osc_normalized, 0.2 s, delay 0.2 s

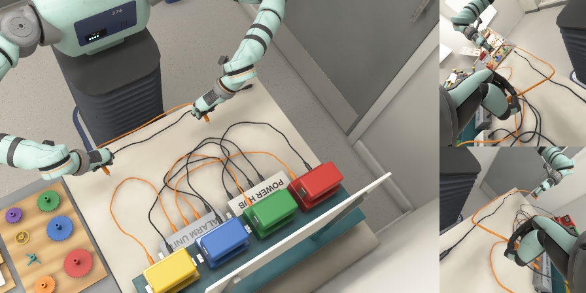R 475 -193 137, 0 0 -100, -1 100 0, 0, tips 14 32 90, 16 44 92, 5 38 53. L 465 128 139, 0 -1 -100, -4 100 -1, 0, tips 13 -31 90, 16 -44 92, 6 -37 57. Base. Camera 981 -223 1290, -32 27 -91, 50 86 8

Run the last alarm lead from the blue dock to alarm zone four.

[-0.001, 0.000, -0.002, 0.000, 0.000, 0.000, 1.00, 0.000, 0.000, 0.000, 0.000, 0.000, 0.000, 0.000, 0.000, 0.000, -0.002, -0.005, 0.003, -0.004, 0.004, -0.002, 1.00, 0.000, -0.008, -0.005, 0.007, 0.006, -0.006, 0.000, 0.000, 0.000, 0.000, 0.000, 0.000]
